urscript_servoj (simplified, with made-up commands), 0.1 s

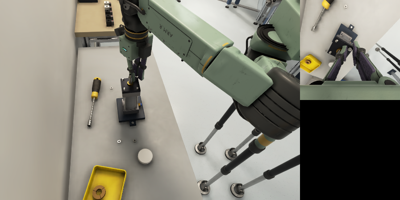R joints -72 112 75 112 64 95 -6, 639 77 165, 0 0 -100, -63 -78 0, 15. Torso joints 602. Base. Camera 575 513 584, 1 -63 -78, -99 -11 8
servoj([-1.2546, 1.9523, 1.3007, 1.9568, 1.1179, 1.6615, -0.0974])
rq_move(223)
set_torso([0.602])
set_base([0.000, 0.000, 0.0000])

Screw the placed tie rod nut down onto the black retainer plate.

servoj([-1.2618, 1.9563, 1.3008, 1.9585, 1.1136, 1.6503, -0.6046])
set_base([0.000, 0.000, 0.0001])
